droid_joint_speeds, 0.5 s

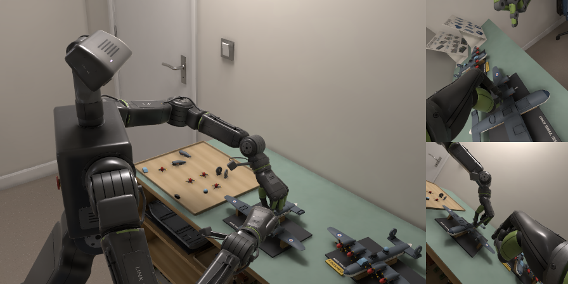R joints 3 51 -19 125 65 -25 -14, 440 -136 158, 45 47 -76, 55 53 65, 0, tips 21 44 80, 18 48 124, 6 44 74, -10 40 66, -22 38 59. L joints 76 26 -91 81 91 -44 -20, 533 8 88, 1 -2 -100, -36 93 -2, 0, tips 14 -36 123, 18 -50 125, 7 -44 69, -10 -41 61, -22 -40 55. Torso joints 460. Base. Camera -28 -1123 969, 28 85 -45, 95 -31 1

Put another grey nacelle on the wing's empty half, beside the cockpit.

[0.00, 0.00, 0.00, 0.00, 0.00, 0.00, 0.00, 1.00, 0.000, 0.000, 0.000, 0.000, 0.000, 0.000, 0.000, 0.000, 0.000, 0.000, 0.000, 0.000, 0.000, 0.000, 0.000, 0.04, 0.05, 0.03, 0.07, 0.01, -0.05, 0.02, 0.81, 0.000, 0.018, 0.002, -0.004, -0.019, -0.003, 0.000, 0.000, 0.006, 0.000, 0.003, 0.006, 0.000, 0.000, 0.004, 0.000, 0.000, 0.000, 0.000]
